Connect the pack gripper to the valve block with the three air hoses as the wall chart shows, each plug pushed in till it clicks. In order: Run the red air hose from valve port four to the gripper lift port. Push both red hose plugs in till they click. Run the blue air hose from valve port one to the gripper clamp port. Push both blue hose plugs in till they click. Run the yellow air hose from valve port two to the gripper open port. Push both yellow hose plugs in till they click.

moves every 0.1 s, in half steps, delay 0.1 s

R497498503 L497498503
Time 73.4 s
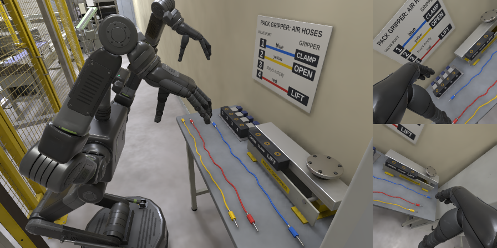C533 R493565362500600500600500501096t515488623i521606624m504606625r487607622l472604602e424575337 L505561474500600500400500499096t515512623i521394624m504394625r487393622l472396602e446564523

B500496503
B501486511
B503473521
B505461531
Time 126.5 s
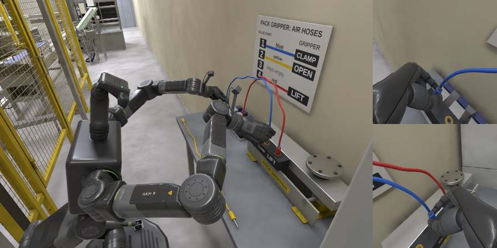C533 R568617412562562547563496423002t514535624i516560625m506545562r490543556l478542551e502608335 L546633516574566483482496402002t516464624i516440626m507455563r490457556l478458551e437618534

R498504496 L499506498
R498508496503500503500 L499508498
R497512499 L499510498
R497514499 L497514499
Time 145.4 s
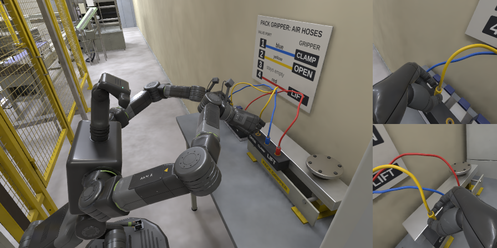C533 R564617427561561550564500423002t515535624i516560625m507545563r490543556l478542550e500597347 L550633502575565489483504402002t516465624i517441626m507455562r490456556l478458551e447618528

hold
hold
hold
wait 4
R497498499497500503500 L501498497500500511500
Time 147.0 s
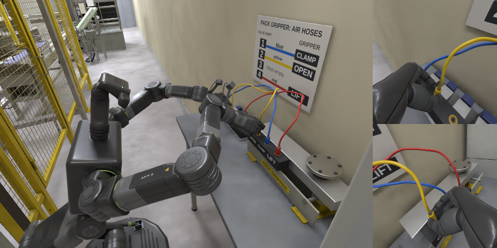C533 R564620428559564548564500423002t515535624i516560625m507545563r490543556l478542550e501597348 L550637501569571490482503402002t516465624i516440626m507455562r490456556l478458551e449617526

R499516498t501513496i502487496 L499516498t501482494i503518494
R501514502t501516494i502484494 L502516499t501479492i504521492
Rt500519493i502482493 L502512499t501476491i504524490
Rt501522491i504479491 Lt502474489i505528488
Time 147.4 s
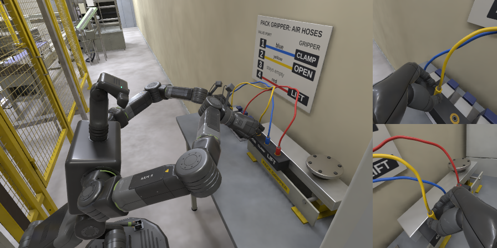C533 R564622427559564549563500423002t517535624i516560624m507545563r490543556l478542550e501599348 L550639501570571490482503402001t517464624i517441626m507455562r490456556l478458551e449618526

Rt501524489i504476489 Lt501472487i503530485
Rt502527488i504473487 Lt502471486i503532484
hold
Rt502525489i500472486
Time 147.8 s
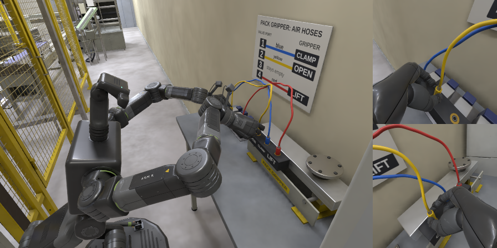C533 R564622428559564549564500423001t515536623i516560625m507545563r490543556l478542550e501599348 L550639501570571490482503402001t516464624i516441626m507455562r490456556l478458551e449618526

Rt505526488i505473487
hold
hold
hold
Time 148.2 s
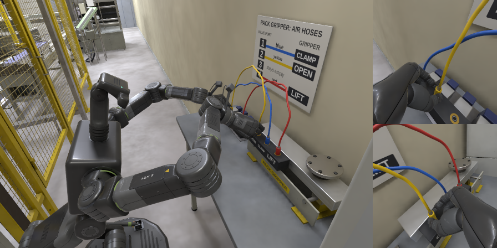C533 R564622428559564549564500423001t515536623i516560625m507545563r490543556l478542550e501599348 L550639501570571490482503402001t516464624i516441626m507455562r490456556l478458551e449618526

hold
hold
hold
hold
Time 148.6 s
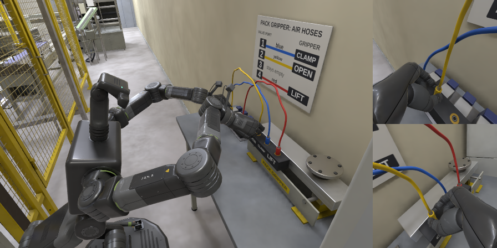C533 R564622428559564549564500423001t515536623i516560625m507545563r490543556l478542550e501599348 L550639501570571490482503402001t516464624i516441626m507455562r490456556l478458551e449618526

hold
hold
hold
hold
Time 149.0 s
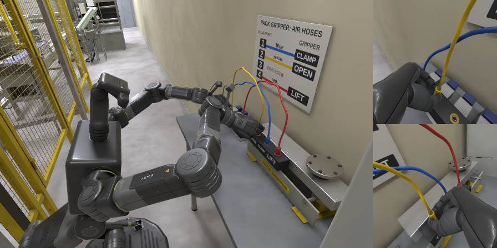C533 R564622428559564549564500423001t515536623i516560625m507545563r490543556l478542550e501599348 L550639501570571490482503402001t516464624i516441626m507455562r490456556l478458551e449618526

hold
hold
hold
Rt504525489i505474488 Lt502472488i506530486
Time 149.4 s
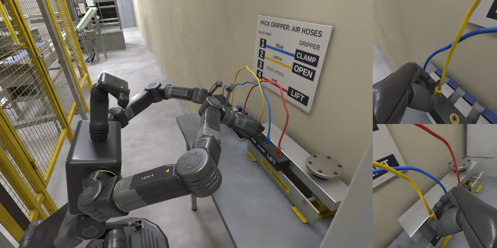C533 R564622428559564549564500423001t515536623i516560625m507545563r490543556l478542550e501599348 L550639501570571490482503402001t516464624i516441626m507455562r490456556l478458551e449618526

Rt502512496i502487496 Lt500486495i502515494
Rt500499500i501500500 Lt500501500i501500500
Ri500501500 Li500499500
Rt500499500i500502500 Lt500501500i500498500
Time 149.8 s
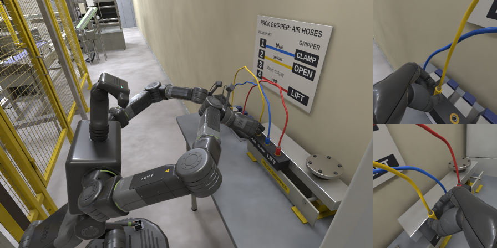C533 R564622428559564549564500423003t515535624i516561625m507545563r490543556l478542550e501599348 L550639501570571490482503402003t516465624i516439626m507455562r490456556l478458551e449618526

Rt500499500 Lt500501500
Rt500499500i500501500 Lt500503500i500497500
Lt499505500i499496500m500500502r500500503l500500502
Lt499505500m500501507r500502506l501502505
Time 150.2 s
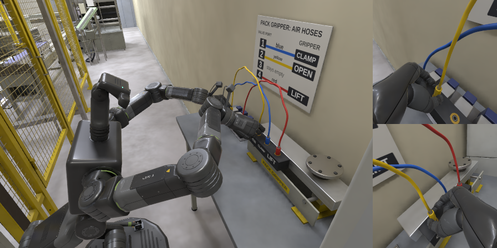C533 R564623428559565548564500423006t515533624i516563625m507545563r490543556l478542550e501599348 L550640502569571490482503402007t516468624i516437626m507455562r490456556l478458551e449619527

Lt499503500i499499499m500501505r500504505l501503505
Lm500501508r500502505l501502505
R499492498 L499490498499500498500r500500503l500500503
R499480498499498503500 L499480498496500495500m499500505r500499503l500500502
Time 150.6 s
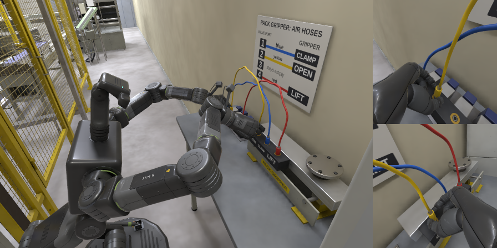C533 R564623428559565548564500423006t515533623i516563625m507545563r490543556l478542550e501599348 L550640502569571490482503402011t515472624i515435625m507457570r490460562l479460557e449618527

R499472498497498503500t500499500 L499470498495500493500r500500502l500500502
R499470498497498503500i500499500 L499468498494500492500t500499500m500500502
R499478498t500499500m500500501r500499501l500499501 L501476497r500501501
Rt500498500i499500500m500499505r500498504l500498503 Lr500501501l500501501
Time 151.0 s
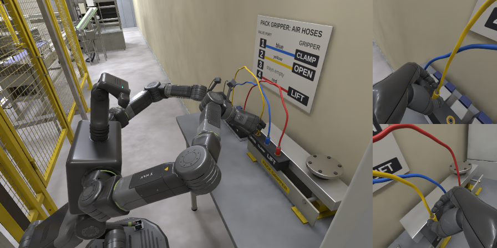C533 R564618428557567548565500424006t515532624i516562625m507545563r490543556l478542551e500597349 L551634501572568487483500402010t515471624i515435625m506457573r490459565l479460559e448618527

Rt500497500i499502500m500499504l501497504 L499494498
Rm500499507r500498507l501498506
Rt500498501r500499505
Rr500500504
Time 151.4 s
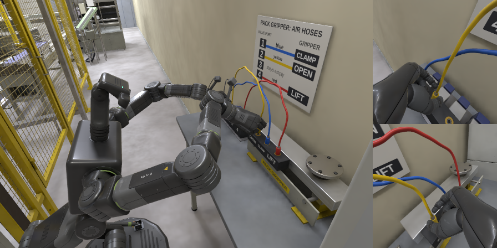C533 R564617428557567548565500424009t515530624i515564625m507543569r490540562l479539556e500596349 L551633501572568487482500402010t515471624i515435625m507457574r490460566l478461560e448617527

Rm499501503r500500502l500500502 L499498498
R498496496m500500502r500500502l500500502
Rm500500502r500500502 L497498497
Rm500500502
L497496499
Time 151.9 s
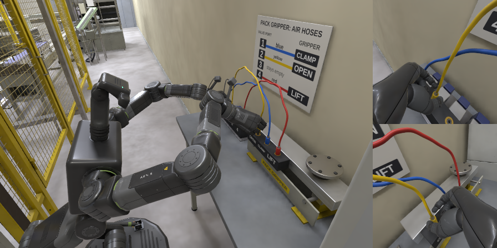C533 R564617427557567548565500424010t515529625i515565625m507544572r490540565l478539559e500596348 L551634501573568487482500402010t515471624i515435625m507457574r490460566l478461560e448617527

hold
hold
Rt500504500i500498500 Lt500498500i500502500
Rt500506500i500496501 Lt500496500i501504500
hold
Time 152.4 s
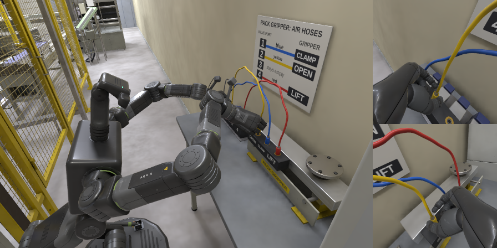C533 R564617427557567548565500424010t515529625i515564625m506544574r490540566l478539559e500596348 L551633501573568487482500402009t515471624i515435625m507457574r490460566l478461560e448617527

Rt500505500i500495500 Lt500496500i501504500
Rt500505500i501493500 Lt500496500i500504500
Rt500505500i501493500 Li500504500
Rt500505500i501494500 Lt500496500i500504500
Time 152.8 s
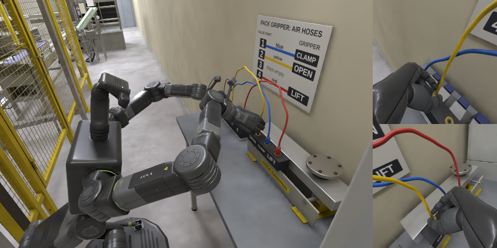C533 R564617427557567548565500424000t515536625i516559626m506544574r490540566l478539559e500596348 L551633501573568487482500402002t515466624i516440625m507457574r490460566l478461560e448617527

Rt500504499i501494498 Lt499496500i500504500
Rt501511497i502487496m500500499r500500499l501500499 Lt500496500i501505500
Rt501517494i503482493m500500497r500500497l501500497 Lt500499499i500502499
Rt501518494i503481493 Lt500492497i501509497m500500499r500500499l501500499
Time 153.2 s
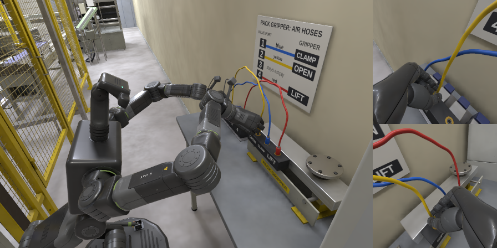C533 R564617427557567548565500424000t515537625i516556626m506544574r490540566l478539559e500596348 L551633501573568487482500402000t515463625i516443626m507457574r490460566l478461560e448617527

Rm500500497r500500497 Lt501486495i502514495m500500497r500500497l501500497
R497500499m500500497r500500497l501500498 L499500498t501484495i503516494
R497508499m500500497l501501498 L499508498m500500497r500500497l501500497
R499516498m500500497r500500497l500500498 L498516496m500500497r500500497l501500497
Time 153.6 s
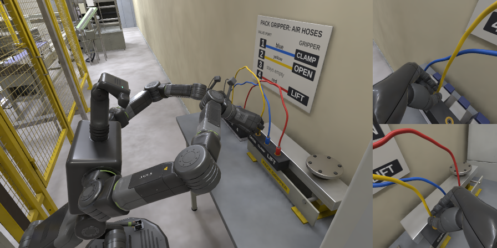C533 R564617427557567548565500424000t515538625i516556626m506544570r490540562l479539556e500596348 L551633501573568487482500402000t516462624i516444626m507457572r490460563l479461558e448617527

R499524498m500500497r500500497l500500498 L499522498500500500500m500500497
R502530499499500503500 L500528500m500500497r500500497l500500498e501508502
R503534501m500500497r500501497l500501498e504508505 L502534499m500500497r500500497l500500498
R503538501 L502536499
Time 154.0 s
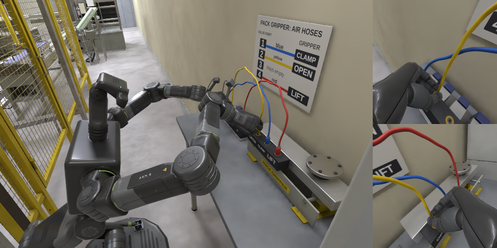C533 R563618427558565549565500424000t516538625i516555626m506544566r490540559l479540553e500597348 L550634501574566487482500402000t517462624i517444626m507457568r490460560l479461555e448618527

R503538503 L504538498m500500497r500499498l500499498
R503530501m500501498r499501499l500501499 L502534499
L501524497
R503522501 L502522499m500499498r499499499l500499499
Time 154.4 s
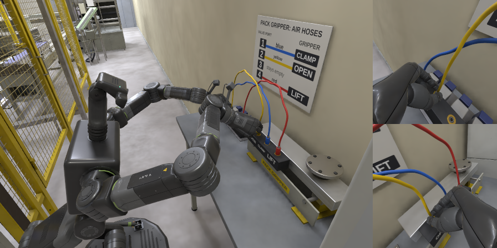C533 R563621427558565549564500424000t518538625i516556626m506544564r490541557l479541552e501598348 L550637501574566487483500402000t517462624i517444626m507457565r491460558l479460553e448619527

R503512501r500502499 L502512499
R503506501 L502506499
R503504501 L501504497m500499499r500499499l500499499
L501506497
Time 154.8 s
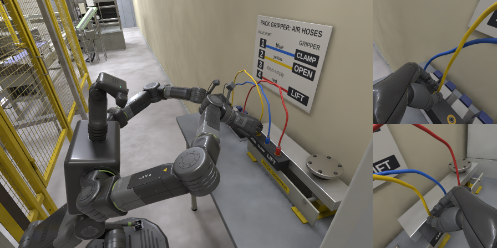C533 R563621427557566548565500424000t518538625i516556626m506545563r490543556l478541551e501597348 L550637501574567487482500402000t517462624i517444626m507456563r490459557l478459552e448619527

hold
Lr500498499
Lr500499500
Rt499514495i503486495m500500501r500499501 Lt500489496i501512496m500500501r500499501l500500501
R500504500t498499498i501500498m500498504r500498504l501498502 L499506498t499502499i499498499m500501505r500502503
Rt497485499i499515499m500500506r500498508l501498506 L499504498t498516500i498485500m500502509r500502505l501502505
R500502500t497481499i498519499m500500508r500498508l500499505 Lt499519500i499481500m500501506r500502508l501502507
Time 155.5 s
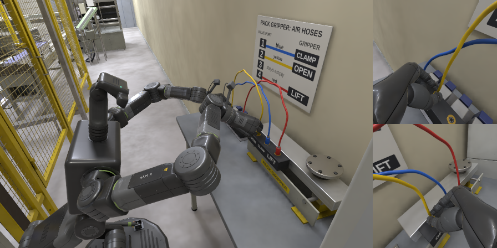C533 R564621427557567548565500424000t518537625i517557626m506544565r490542558l479540552e501597348 L550637501573567487482500402000t516463624i516443625m507456565r490458558l478459552e448619527

R493496494t498480500i498521499m500500507l500499503 L493496499t499518500i499482500r500501507
R483488486t499490500i499510500r500499503l500500502 L480488500t500509500i500492500m499500502
R472484475t500497500i500502500m500499503r500500502 L462484504t500503500m499500504r500500502l500500502
R459484468t500501500l500500502 L448482506
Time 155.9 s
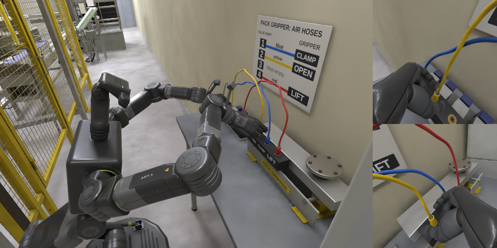C533 R562620426557567548565500424028t515517624i515577625m506544573r490540565l479539557e500596345 L548637502573567487482500402026t515482624i515424625m506457571r490460565l479461559e446618529

R446480463l500500502 L435478502
R434474464 L425474494e457488526
R424468468 L418470484
R417466471 L416466478
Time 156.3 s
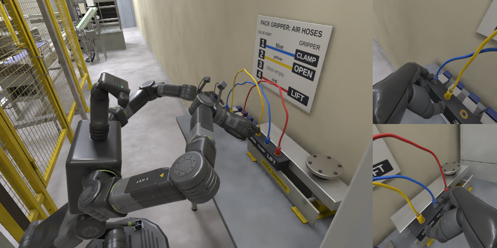C533 R552617420557567548565500424026t515518624i515575625m506543574r490540566l478539559e498594339 L537633502573567487482500402026t515482624i515424626m506457574r490460566l479461560e439617533

R414462473 L414462475
R412464473e467454480 L413462475e468480512
R435472481e465452485 L434472479e475482507
R465484489 L465484489
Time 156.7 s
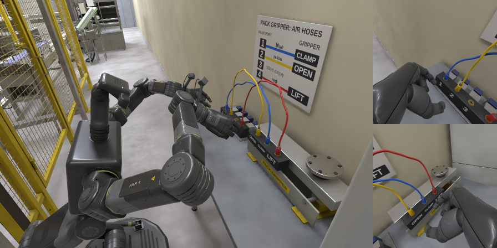C533 R535610415557566548565500424026t515518624i515575625m506543574r490540566l478539560e493588334 L520626498573567487483500402026t515482624i515424626m506457574r490460566l479461560e432614537

L494498496
hold
hold
hold
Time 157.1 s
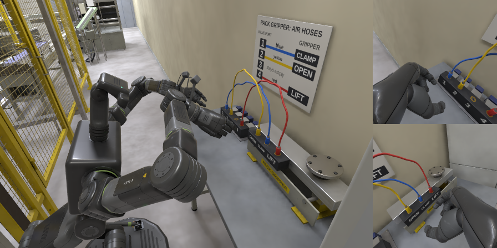C533 R531608414557567548565500424026t515518624i515575625m506543574r490540566l478539560e490585333 L516624497573567487482500402026t515482624i515424626m506457574r490460566l479461560e430613537

hold
hold
hold
hold
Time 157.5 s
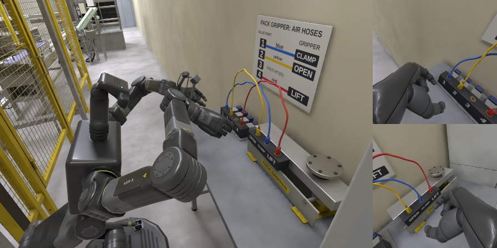C533 R531608414557567548565500424026t515518624i515575625m506543574r490540566l478539560e490584333 L515624497573567487482500402026t515482624i515424626m506457574r490460566l479461560e430613537

hold
hold
hold
hold
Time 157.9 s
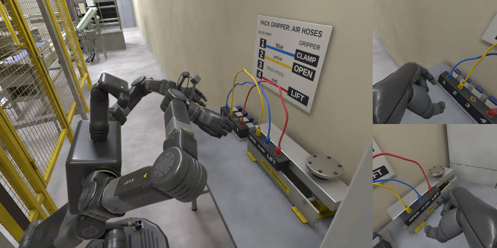C533 R531608414557567548565500424026t515518624i515575625m506543574r490540566l478539560e490584333 L515624497573567487482500402026t515482624i515424626m506457574r490460566l479461560e430613537

hold
hold
hold
hold
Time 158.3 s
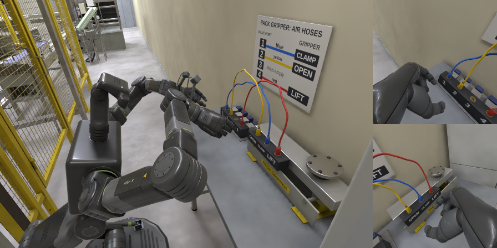C533 R531608414557567548565500424026t515518624i515575625m506543574r490540566l478539560e490584333 L515624497573567487482500402026t515482624i515424626m506457574r490460566l479461560e430613537

done
